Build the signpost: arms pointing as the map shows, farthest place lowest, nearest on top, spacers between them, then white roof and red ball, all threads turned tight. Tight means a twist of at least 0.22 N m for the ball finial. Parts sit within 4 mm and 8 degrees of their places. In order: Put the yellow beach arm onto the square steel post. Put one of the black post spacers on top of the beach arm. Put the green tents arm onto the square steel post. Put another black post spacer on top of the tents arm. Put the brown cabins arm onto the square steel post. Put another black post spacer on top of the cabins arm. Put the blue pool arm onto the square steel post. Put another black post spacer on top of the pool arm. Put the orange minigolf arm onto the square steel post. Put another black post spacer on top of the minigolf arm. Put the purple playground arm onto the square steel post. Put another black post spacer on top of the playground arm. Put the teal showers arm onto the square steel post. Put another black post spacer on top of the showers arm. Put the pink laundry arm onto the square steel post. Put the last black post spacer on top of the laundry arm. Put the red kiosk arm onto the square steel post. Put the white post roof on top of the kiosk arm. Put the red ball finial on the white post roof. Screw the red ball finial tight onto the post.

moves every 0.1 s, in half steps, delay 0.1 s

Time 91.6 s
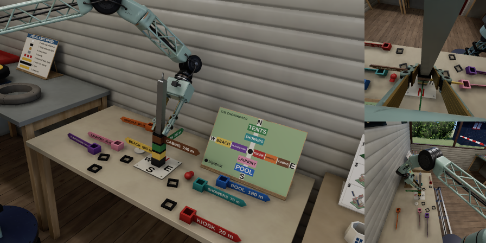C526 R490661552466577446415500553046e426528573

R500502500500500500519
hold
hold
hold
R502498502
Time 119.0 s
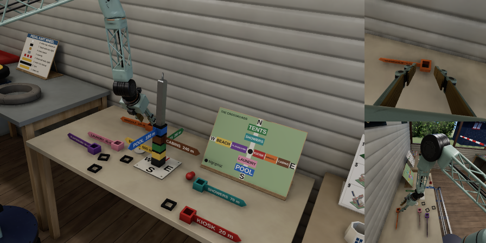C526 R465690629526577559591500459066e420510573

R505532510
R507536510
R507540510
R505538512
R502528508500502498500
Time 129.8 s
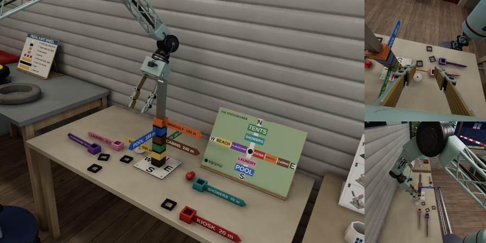C526 R455652580465584459415491552065e408496584

R435562441498496502500
R439562437496496500500
R443564433494494500500
R445562431492494500500
R447562433492494500500
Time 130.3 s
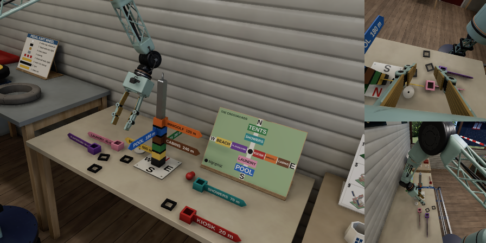C526 R438669563467582454413492549065e411498581

R447564433490494499500
R447566435490494497500
R449566435490494497500
R453558440490492497500
R460550450492494498500
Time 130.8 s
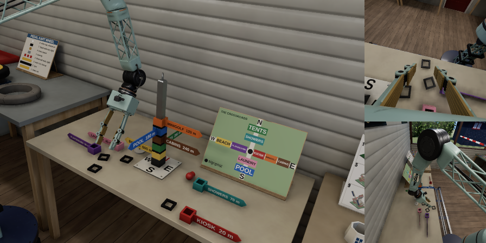C526 R424686545470579446411497545065e416508580

R472538463494496498500
R483526475496498500500
R493514490496498500500
hold
R498500500
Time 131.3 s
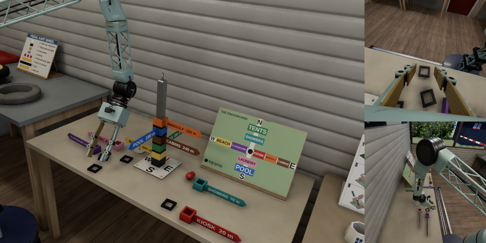C526 R418694538473576442409500542065e419514580

hold
R500500500
R500506498
R498516494
R497528490
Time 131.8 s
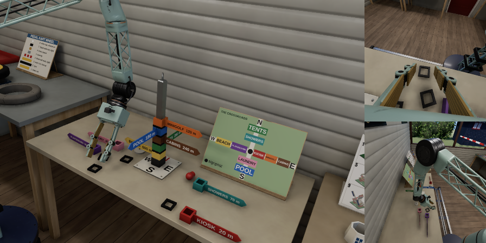C526 R418695538473576441409500542065e420515580

R495538488
R495538488
R496528492
R498514496
hold
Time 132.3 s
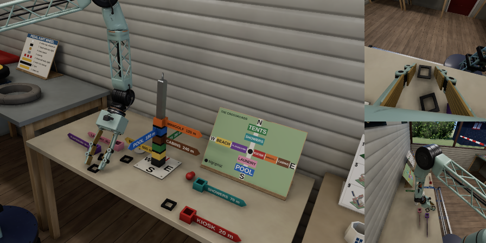C526 R417703535472576441409500542066e423523579

hold
hold
R500500500502500500468
hold
hold
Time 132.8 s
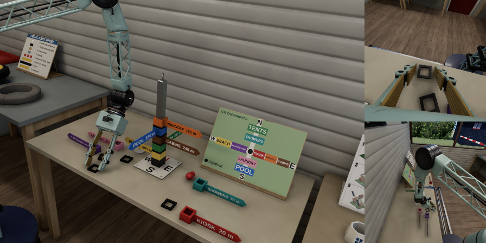C526 R417704535473577442409500542060e423522578

hold
hold
hold
hold
hold
R502486502
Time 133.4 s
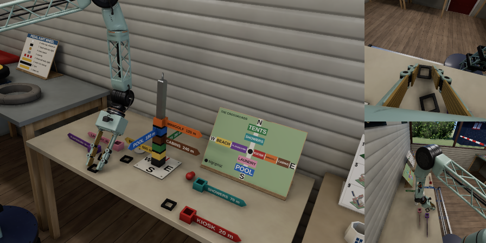C526 R417704535473577442409500542046e423522578

R506470504
R512442507
R520420509498502500500
R526404509
R532402510
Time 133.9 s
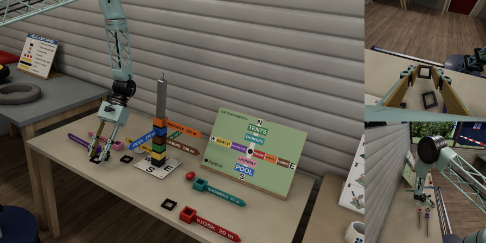C526 R421687537474577442409501542046e417507577

R534402510498502502500
R536400508
R538400508496502500500
R538400508
R536402508496502502500
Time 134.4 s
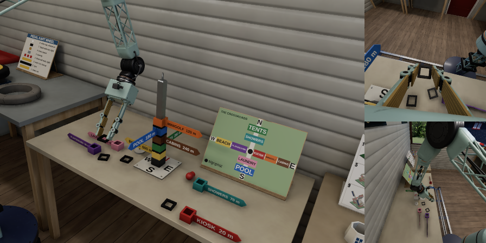C526 R431660539473577442410501543046e407487573

R536400508
R536400508498502502500
R536402508498504500500
R536402506
R536400506496502502500
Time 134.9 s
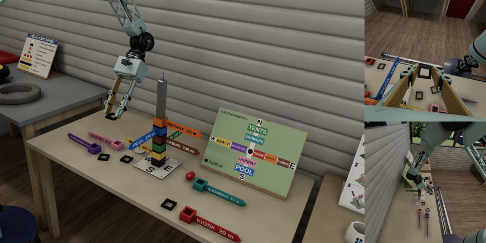C526 R440633542473577443411502545046e397472569

R536400506496502502500
R538402508
R540404508496502502500
R542404508498504502500
R548406508
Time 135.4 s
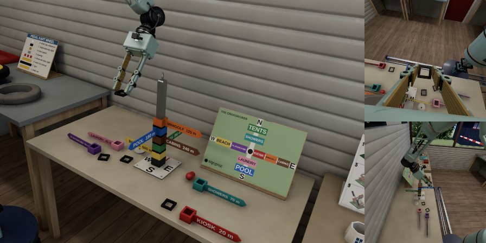C526 R451606544471577443412502547046e390463566

R552406509498502502500
R558414511496502502500
R565420513496504502500
R575430516498504502500
R583444516498504502500
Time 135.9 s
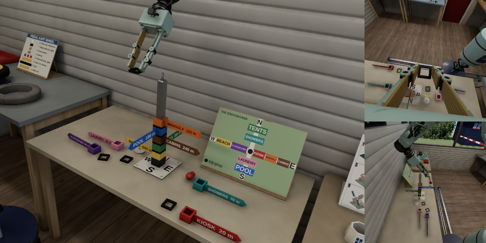C526 R467582547468577445414500550046e392465565

R591462517498504500500
R593484517
R577510514496502500500
R558530511
R532534504498500500500
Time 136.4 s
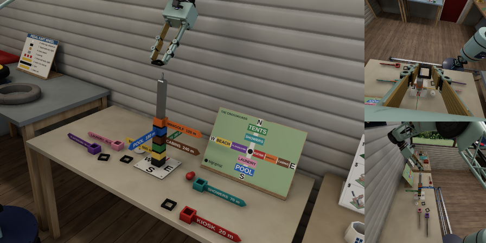C526 R488579552465577446416499554046e407485567

R512528501
hold
R500506500
hold
hold
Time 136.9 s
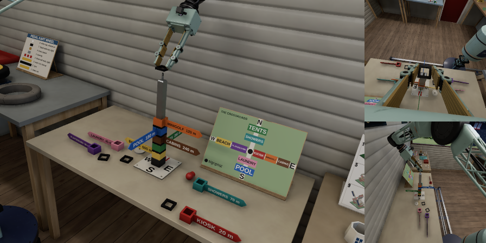C526 R489583552466577446415500553046e408487568

R502512500
R502528500
R502546500
R502552500
R500548500
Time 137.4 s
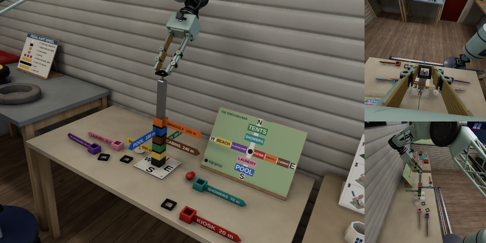C526 R490591552465576446415500553046e411491568

R500540500
R500538500
R500544500
R502564500
R500582500
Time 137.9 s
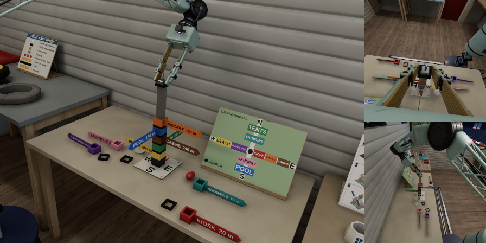C526 R490604552466577446415500553046e413496569

R500594500
R500592500
R502590500
R500586500
R500574500
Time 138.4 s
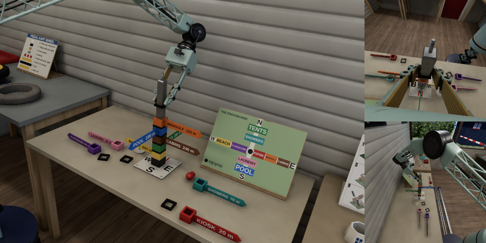C526 R490629551465576445416499554046e419509571

R500558500
R500538500
R500522500
R500510500
hold
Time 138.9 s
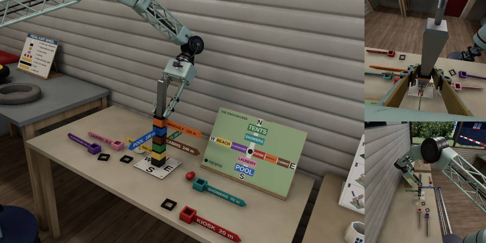C526 R490639551466577446415500553046e421513571

hold
R500502500500500500519
hold
hold
hold
hold
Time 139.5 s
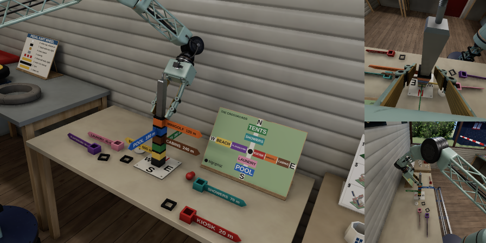C526 R490639551465577446415500553066e421513571

hold
R504498506500502500500
R507494516502506500500
R514492535506514502500
R519490555510522503500
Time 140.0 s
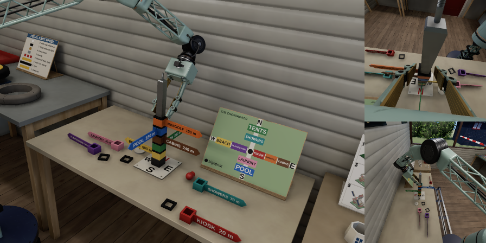C526 R491638555463578449418498557066e423516571

R523492569512530505500
R518492577512534507500
R518496577514534505500
R512496579516534505500
R506496578516534505500
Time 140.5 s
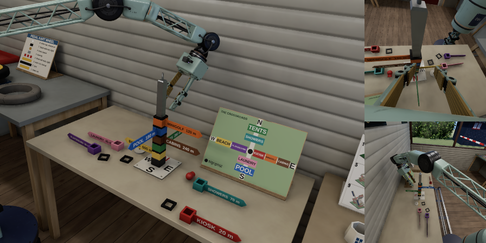C526 R497635576449581471438489578066e429537571

R502498578516536503500
R494500578516536503500
R486498577518536501500
R474502573518534501500
R457498562516532499500
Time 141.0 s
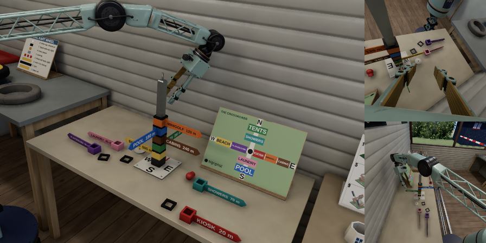C526 R494635596443582498464478591066e430540570

R447500553514530499500
R436500543510526497500
R428504530508522496500
R415506520506520496500
R408512507504520496500
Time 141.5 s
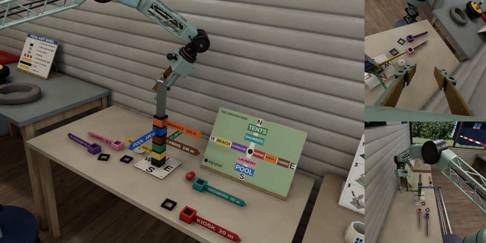C526 R476637607446582516484471594066e421510568

R402516497502518496500
R401520487498516496500
R401526477494516498500
R403532469492518498500
R408538459492518498500
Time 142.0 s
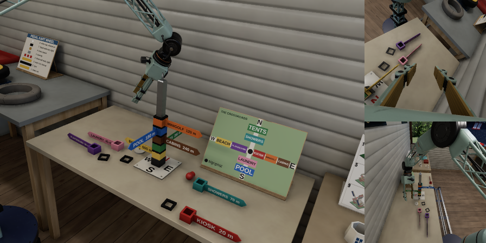C526 R450644603452585523499473596066e410488564

R412542453490518499500
R421546448486520499500
R427552444486522501500
R431556438486524501500
R437560437484526501500
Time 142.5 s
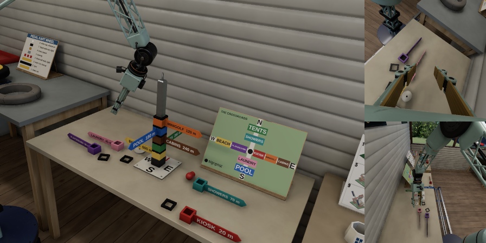C526 R428658588458587525520482596066e407481557

R441562439484526501500
R445568437484526503500
R453572440484526503500
R457576446484526503500
R462574456486526501500
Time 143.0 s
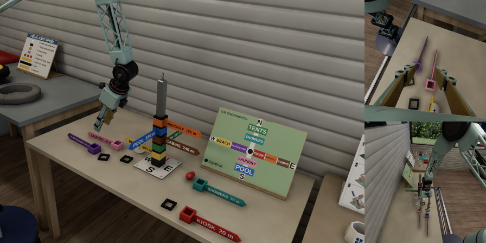C526 R414677572462589524545495589066e413488548

R471568471490522501500
R479554481492516502500
R490538492494510500500
R494520500
R498508502
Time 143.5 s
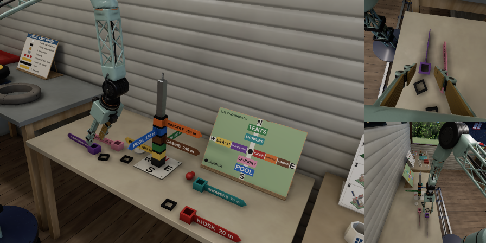C526 R409690568465590525557500582066e418497545

R500502500498500498500
hold
hold
R498514504
R494530506
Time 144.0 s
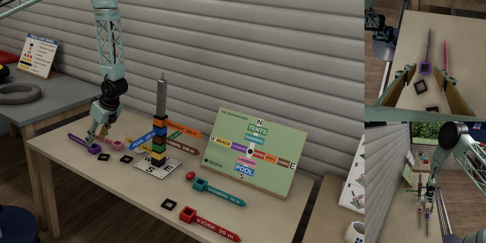C526 R409690568466591524557500582066e418497545

R492544506500502500500
R492548506
R494542504
R494530504
hold
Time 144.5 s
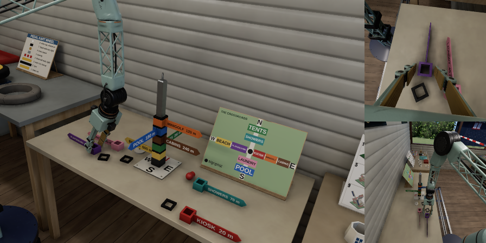C526 R407702569465591524558500582066e424508548

R500504500
hold
R500500500500500500468
hold
hold
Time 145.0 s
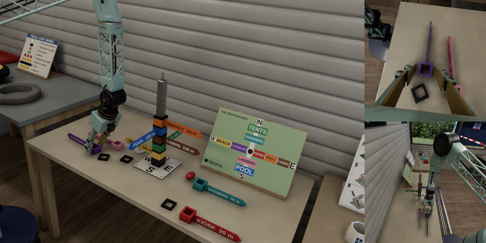C526 R407702570466591524558500582055e424508548

hold
hold
hold
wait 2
R502486498
R506468496
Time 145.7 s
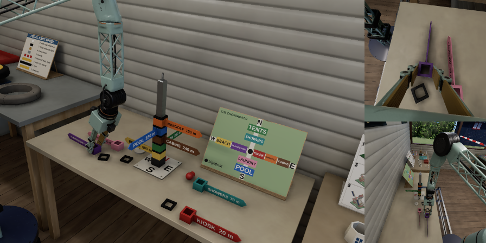C526 R407702570466591524558500582047e423507547

R514438495
R524412493
R530398492
R537396490
R540400492
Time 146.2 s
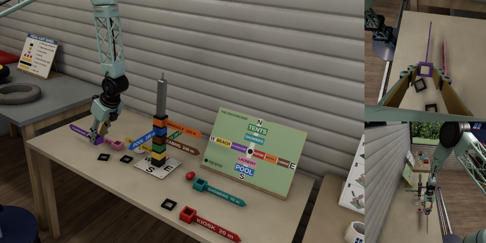C526 R413682568467591524558500582047e413488544

R541398490502498502500
R543400490
R543400490500498502500
R542400492
R542400492
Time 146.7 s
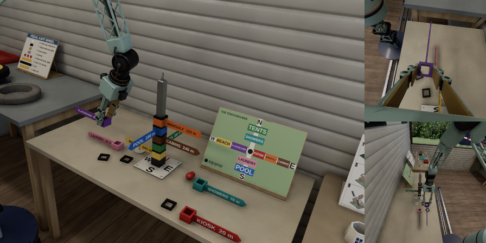C526 R424654565466591524557500582047e400470541

R542400492
R544400492
R542400492502498502500
R543400490
R545402490
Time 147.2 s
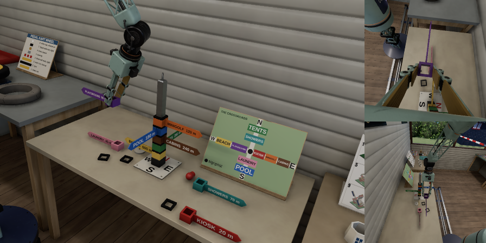C526 R436627562465591523556500583047e389458538

R547402490
R551404491
R553406489502498500500
R557410489
R563412487
